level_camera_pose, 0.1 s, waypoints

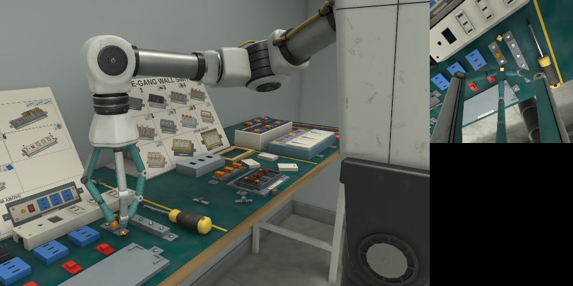R -176 310 580, 0 100 0, 99 0 -12, 24, tips 0 -19 199, 16 9 200, -16 9 200. Base. Camera 359, 0 27 96, 100 -1 0
R456578395500600500599500488024t500500500i500500500m500500500 B500500500

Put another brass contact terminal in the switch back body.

R456578395500600500599500489025t500499500
